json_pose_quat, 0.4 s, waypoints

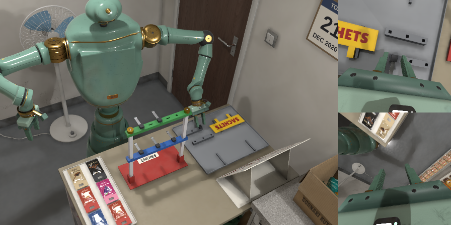R 399 -410 352, 1 0 -100, 87 -49 0, 55. L 318 471 55, 47 8 -88, 18 -98 0, 36. Base. Camera 1556 -291 1543, -65 29 -70, 35 94 7
{"right": {"position": [0.399, -0.410, 0.352], "rotation": [0.001, 0.864, 0.503, 0.003], "gripper": 0.055}, "left": {"position": [0.318, 0.471, 0.055], "rotation": [0.020, -0.966, -0.088, -0.244], "gripper": 0.036}, "base": [0.000, 0.000, 0.000]}

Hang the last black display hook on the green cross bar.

{"right": {"position": [0.399, -0.411, 0.351], "rotation": [-0.002, 0.864, 0.503, 0.003]}, "left": {"position": [0.322, 0.472, 0.041], "rotation": [0.019, -0.966, -0.083, -0.245]}}
